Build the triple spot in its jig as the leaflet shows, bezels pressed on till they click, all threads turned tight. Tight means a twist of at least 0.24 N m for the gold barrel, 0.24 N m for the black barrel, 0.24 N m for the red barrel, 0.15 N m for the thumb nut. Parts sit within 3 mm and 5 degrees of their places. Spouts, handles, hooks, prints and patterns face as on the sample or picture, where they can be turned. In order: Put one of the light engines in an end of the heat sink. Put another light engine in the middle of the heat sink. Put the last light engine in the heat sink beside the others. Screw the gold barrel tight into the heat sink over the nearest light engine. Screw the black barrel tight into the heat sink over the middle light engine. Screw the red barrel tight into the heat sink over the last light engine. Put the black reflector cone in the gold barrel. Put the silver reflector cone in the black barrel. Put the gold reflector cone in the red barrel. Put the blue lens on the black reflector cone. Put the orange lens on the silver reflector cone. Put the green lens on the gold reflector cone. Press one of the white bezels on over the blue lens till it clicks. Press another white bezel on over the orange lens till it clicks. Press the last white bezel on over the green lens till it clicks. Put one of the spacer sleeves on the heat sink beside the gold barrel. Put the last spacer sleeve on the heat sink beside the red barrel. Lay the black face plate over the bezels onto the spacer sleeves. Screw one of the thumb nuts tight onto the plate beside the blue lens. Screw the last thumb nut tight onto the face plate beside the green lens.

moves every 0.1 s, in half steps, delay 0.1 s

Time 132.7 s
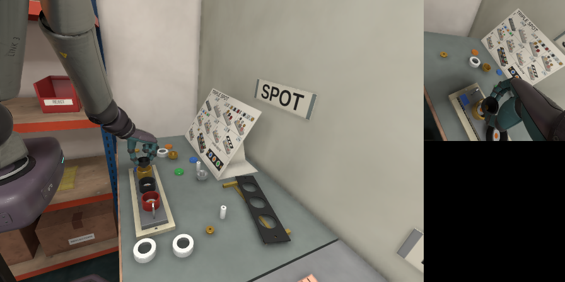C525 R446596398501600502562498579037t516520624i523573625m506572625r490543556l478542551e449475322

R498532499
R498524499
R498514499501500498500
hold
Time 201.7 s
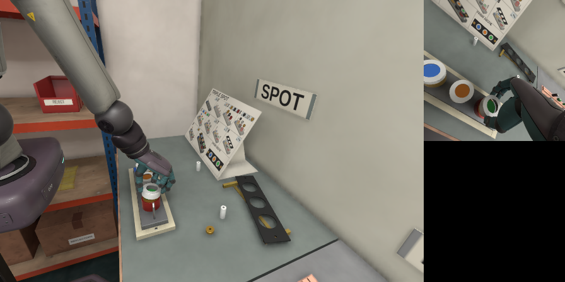C525 R463596362482598492590519539044t515516625i525575625m506575625r490542556l478542551e422458334

R491504495
R491502495501500498500
R493504495501500496500
R493506495504500489500
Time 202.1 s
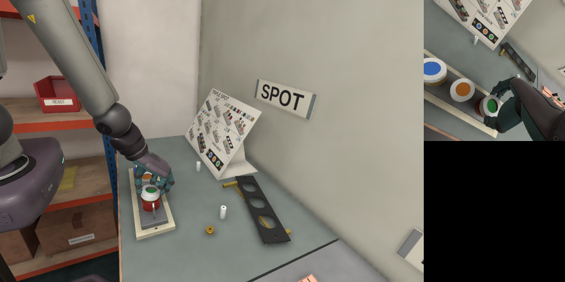C525 R462597361483598493590518540044t515516625i525575625m506575625r490542556l478542551e423459332

R493508495507500481500e531514452
R491506495511500476500e539520444
R493504495512500475500e541522449
R494500498509500482500e529516468
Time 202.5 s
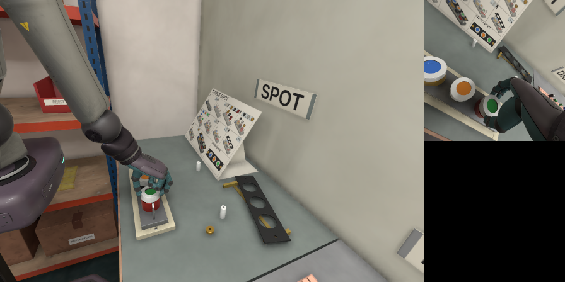C525 R462598361495600498591506540044t516516625i525575625m506575625r490542556l478542551e428461325

hold
hold
hold
hold
R501502498
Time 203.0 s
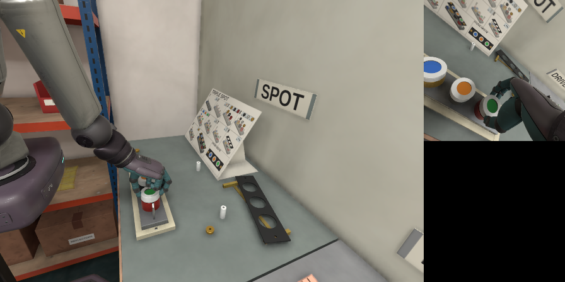C525 R462598361499600500592501540044t516516625i525575625m506575625r490542556l478542551e430462323

R501506498
R501508498
R498508499
R498510499
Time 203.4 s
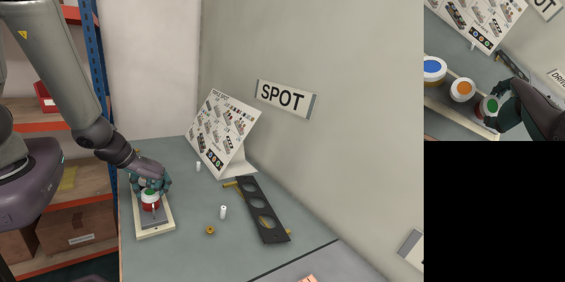C525 R462599361499600500592501540044t516515625i525574625m506574625r490542556l478542551e432463322

R498514499
R499516497
R499518497
hold
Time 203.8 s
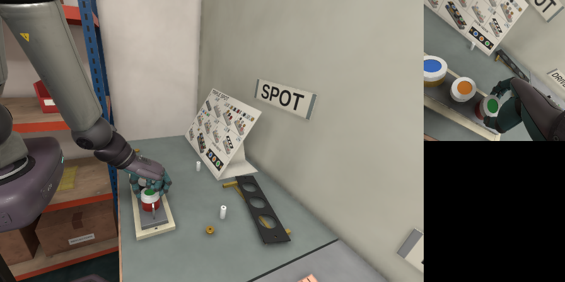C525 R462599361500600500592500540044t516515624i525574625m506574625r490542556l478542551e433464322

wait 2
R499506497t501522496i498489498m500490497
R499500497t500501500i500499500m500499500
R499498497t500498500i500502500m500502500
R499496497t500497500i500504500m500504500
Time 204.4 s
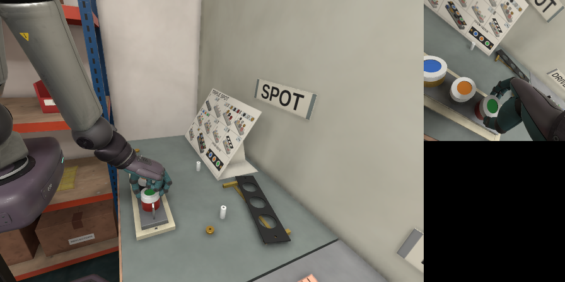C525 R462599361499600500592501540047t516513625i525575625m506575625r490542556l478542551e432463323

R498494499t500492499i500510500m500510500r500499502l500499501
R499490502t499494500i499510500r501497503l501497503
R504480512501496498500t499498500i499505500m500505500r500499506l500499504
R512472526501492498500t499502500r500499504l500499503
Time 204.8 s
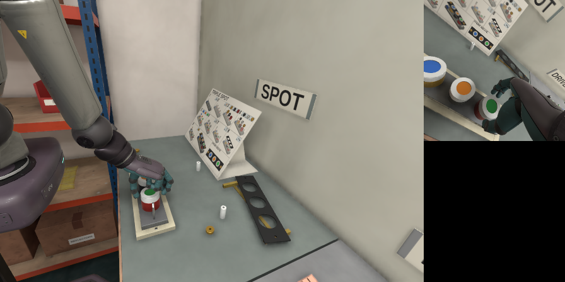C525 R462598361499600500592501540064t516506624i524585625m506584625r490540559l478540553e430462323

R524470548501486498500i500499500r500500503l501499505
R536474569501480498500t500507500i500494500m501494500r500500505l501499505
R542484585503478499500t500513500i500488500m501488500
R547494591503478499500t500512500i500488500m500488500
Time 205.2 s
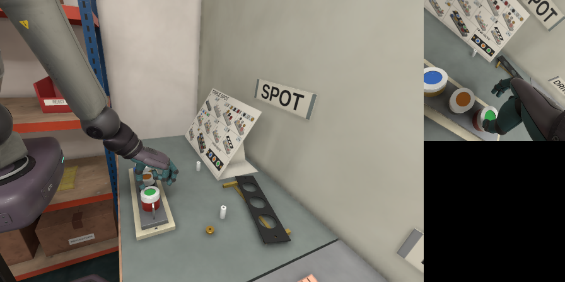C525 R466594370500600500588500548055t515512624i524581625m506581625r490540565l479539559e427460327

R547504591503480499500t500511500i500488500m500489500
R547510591501482496500t500508500i500495500m500495500
R545514590501482496500t500502500i500496500m500496500
R547516591501484496500t500503500
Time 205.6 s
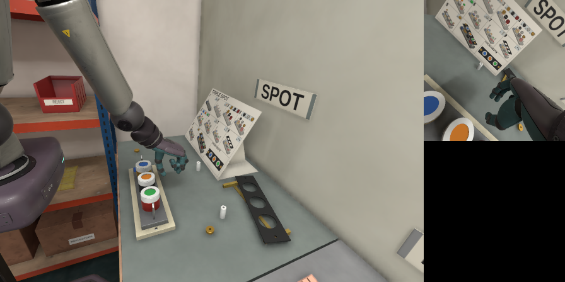C525 R474594386501600501581499558029t515525624i524569625m507569625r490540566l479539559e435464335

R547516589503484497500t500506499i499495499m500496499r500500499
R546518588503484499500t500502500i500499500m500499500r500500499
R546516588503482497500i500501500m500501500r500499500
R546516588503482497500r500500501
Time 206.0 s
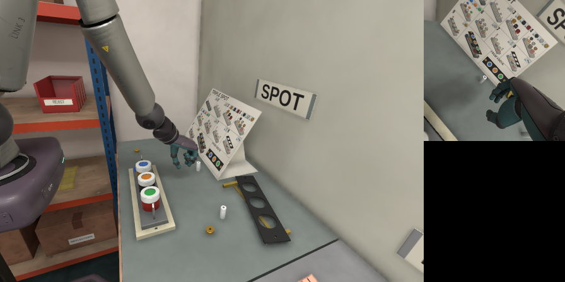C525 R483597402502600502575497566023t515528624i523566625m506566625r490540566l479539559e443470344

R546516588503484497500
R542516585503484499500
R535512571501488498500
R527508553501490498500
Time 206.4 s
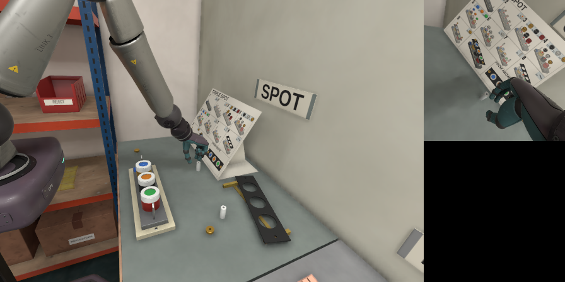C525 R491601417503600503568496573025t515527624i524567625m506567625r490540566l479539559e448477352

R515504529
hold
hold
hold
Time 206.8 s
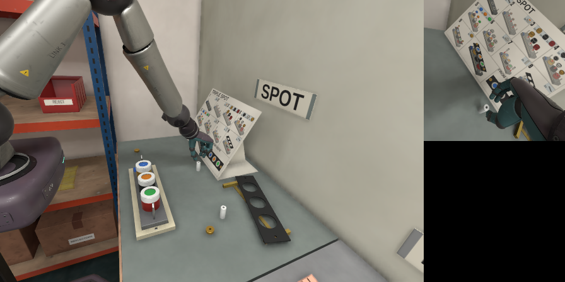C525 R493602422503600504566495575025t515527624i524567625m506567625r490540566l479539559e449479355

hold
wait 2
R499512497
R499526497
R499538497
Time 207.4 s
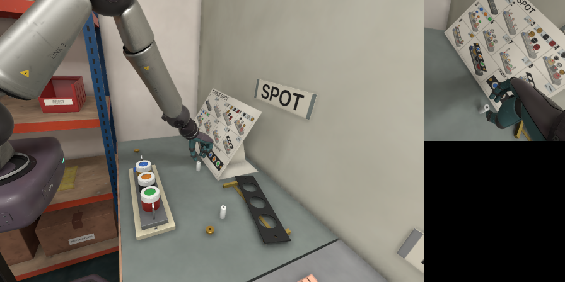C525 R493603422503600504566495575025t515527624i524567625m506567625r490540566l479539559e450480355

R501540498t500505500i500496500m500496500
R499530497
R501518498t500505500i500496500m500496500
Rt500504500i500495500m500496500
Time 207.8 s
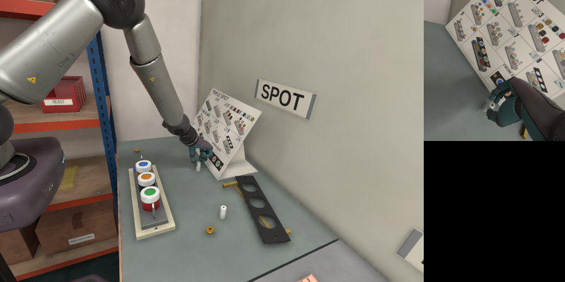C525 R493609422503600504566495575017t515532624i524563625m506563625r490540566l479539559e454484355

Rt500504500m500496500
Rt500504500i500495500m500496500
Rt500499500i500499500m500495500
Rt500503499i500499500m500499500
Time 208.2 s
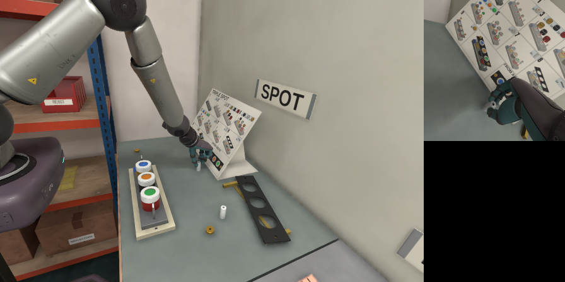C525 R493609422503600504566495575011t515533625i524559626m507559625r490540566l479539559e455485355

R497496497t501508498i499498499m500499499r500500498l500500499
R487484495t501511497i499497499r500500497l501500497
R471468491500498500500t501509497i499496498m500497498r500500497
R441454486t501508498i499495498m499495498r500500497l501500497e464456478
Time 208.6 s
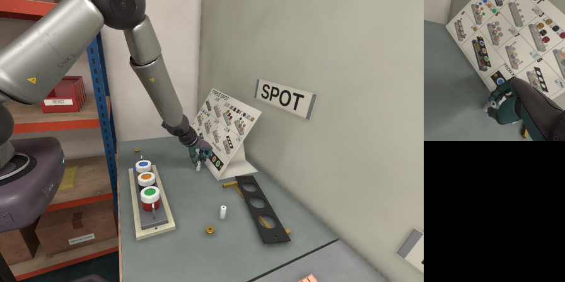C525 R492607422503600504566495575009t515536624i524560625m507560625r490540564l479539557e453483355

R414448478500496500500i499494498r500500497e452446473
R395446473r500500497l500500498e441440475
R387446470500496500500t501509497r500500497l500500498e431436480
R385450471t501510497l500501498e423438483
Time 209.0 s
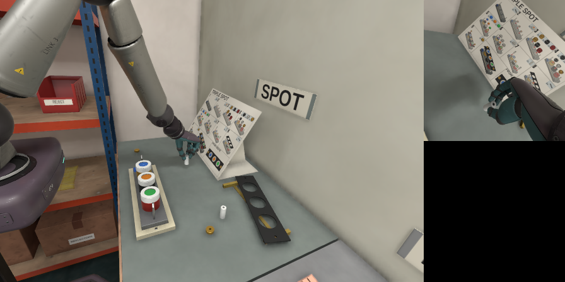C525 R476599418504600504564495576009t515535624i523559625m506559625r490540560l479539554e444473350

R383450470500496500500t501511496r500501497l500501498e417442483
R383452470i499494498m500496498l500501498
R383452470499496502500
R391458471m500495498r500501499l500501499
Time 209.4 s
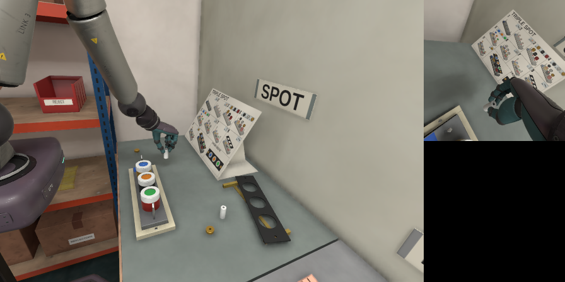C525 R456590414504600504563495578008t514536624i524559625m506559625r490541557l479540552e429463347

R400466475
R422476481500498500500
R444484485500498500500r499501499l500501499
R468492490
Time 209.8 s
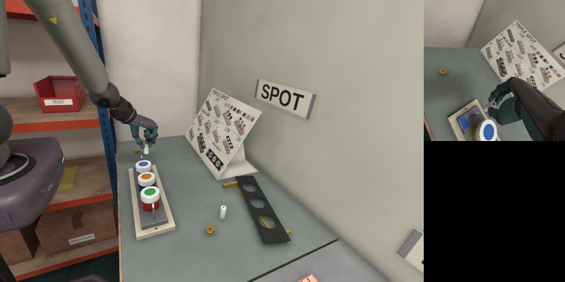C525 R441585410503600504562495578008t514536624i524559625m506559625r490542557l478541551e416457345

hold
hold
hold
hold
hold
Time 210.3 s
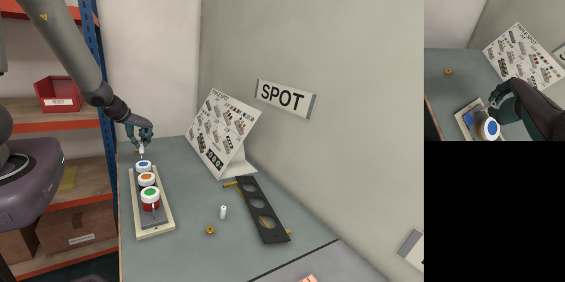C525 R440585410503600504562495579008t514536624i524559625m506559625r490542556l478542551e414457344

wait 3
R499502497
R497506497504500500500
R495510496507500498500
R495510496
R497510497
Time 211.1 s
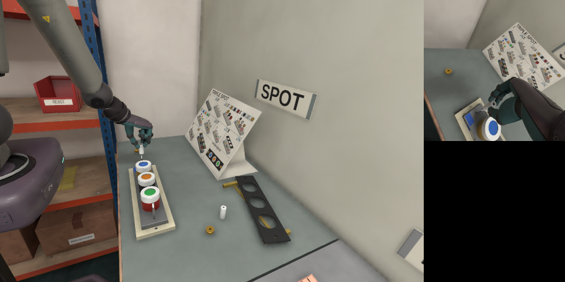C525 R439586410504600506562493578008t514536624i524559625m506559625r490542556l478542551e418458345

R497512497
R499512497
R499514497
R501512498
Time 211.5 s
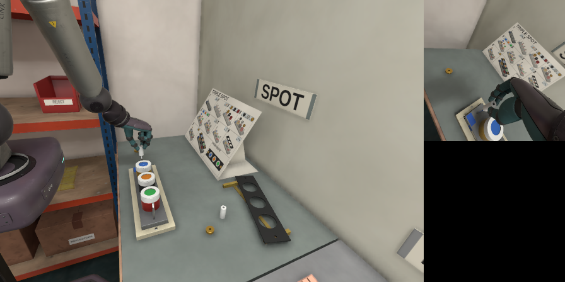C525 R439589410504600507562492578008t514536624i524559625m506559625r490542556l478542551e421459346

R499512497
R499510497
R501508498
hold
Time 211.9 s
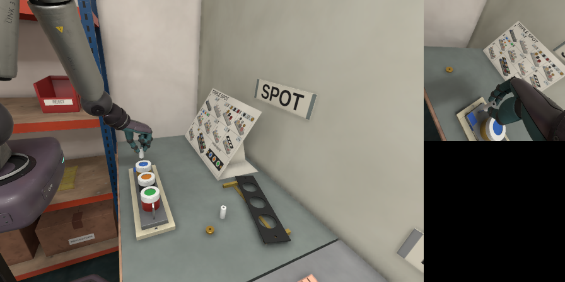C525 R439591410504600507562492578008t514536624i524559625m506559625r490542556l478542551e424461348

R501502498
R498500499
hold
R496500499
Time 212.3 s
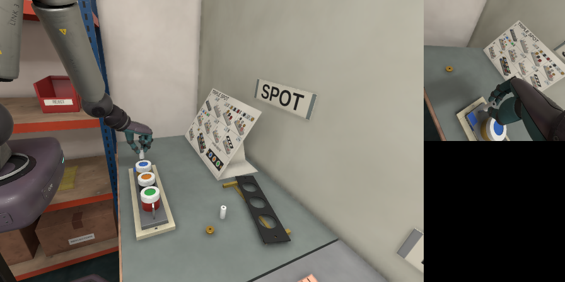C525 R439591410504600507562492578008t514536624i524559625m506559625r490542556l478542551e424461348

R498500495
hold
R500500494
hold
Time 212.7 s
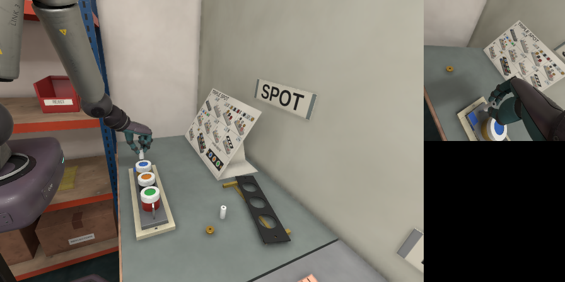C525 R439592409504600507562492578008t514536624i524559625m506559625r490542556l478542551e425461348

R501504496
R501508498
R500510500t502510497r500501500
hold
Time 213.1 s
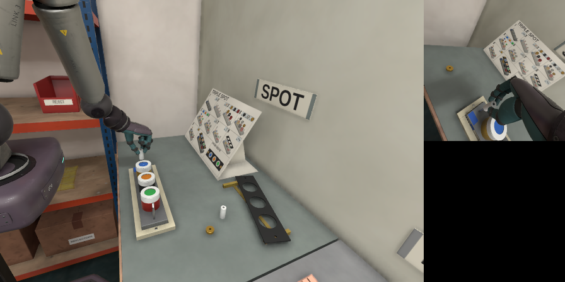C525 R439592409504600507562492578008t514536624i524559625m506559625r490542556l478542551e425462348

hold
hold
R499512497
R499528497
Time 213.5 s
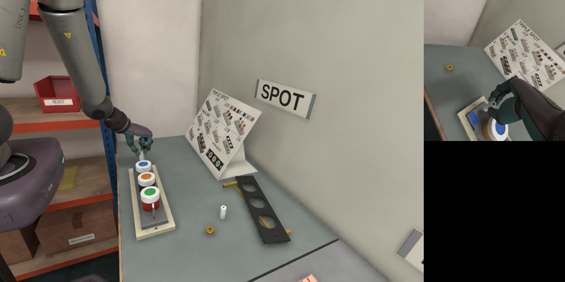C525 R439593410504600507562492578008t515536624i524559625m506559625r490543556l478542551e427463350

R499542497
R499546497e565546531
R499538497e553540524
R499526497e537528516
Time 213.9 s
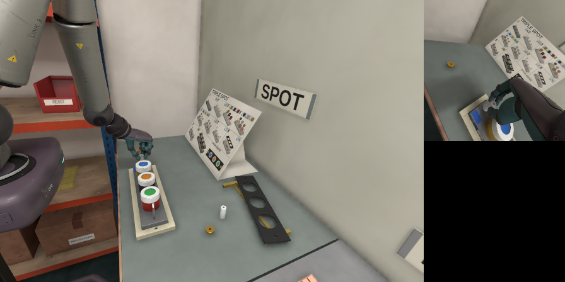C525 R439599410504600507562493578008t515536624i524559625m506559625r490543556l478542551e434467353

Re516514508
hold
hold
Rt502508498i499495499m500496499
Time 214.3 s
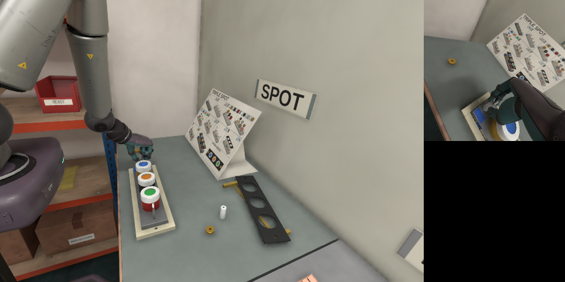C525 R439602409504600507562492578008t515536624i524559625m506559625r490543556l478542551e439471356

R499496497t501503499i500498499m500499499
R499492497t500499500i500501500m500501500
R499486497t500497500i500503500m500503500
R501468496501502498500t500495500i500505500m500505500
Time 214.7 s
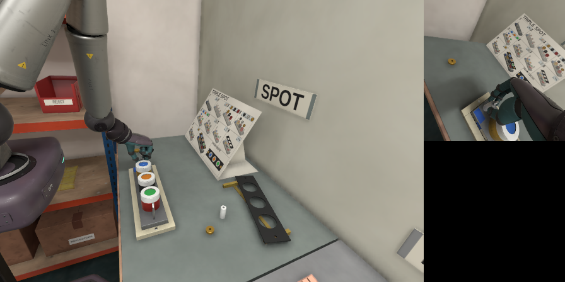C525 R439602410504600507562492578011t515534624i524560625m506560625r490543556l478542551e438470355

R509450493500506500500t500494500i500507500m500507500r500499502l500498504
R525436484500512500500i500504500m500505500r500498506l500499503
R544438474500520500500t500497500i500502500r500499504l501498506
R571454459500530500500i500501500l501500503
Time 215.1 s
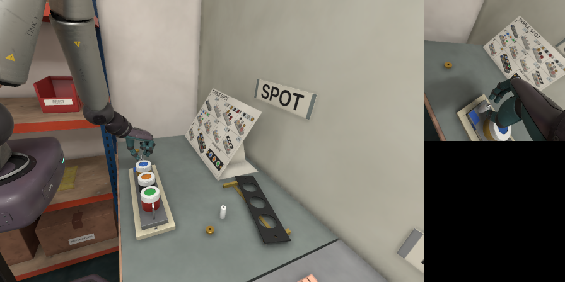C525 R442594408504600507565492576024t515528624i524566625m506567625r490541560l478541554e427462348

R594474444500536500500r500500502l500500503
R612494431499536502500l500500502
R617506425497532501500r500500502
R615516422497528501500r500500502
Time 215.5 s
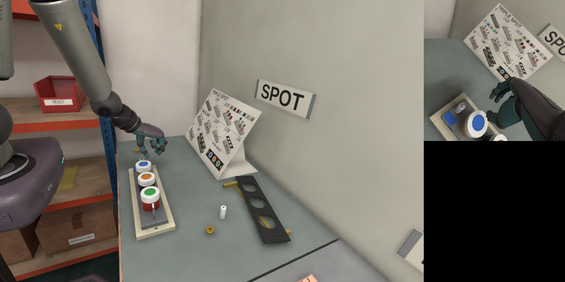C525 R458590399505600505579493561025t515527624i524567625m506567625r490541563l478540558e425460342

R614520421498524499500r500500502l501500501
R614524421500522500500r500500502
R614524421500520500500e560530455
R614524421500522500500r500499501l500499501e557532458
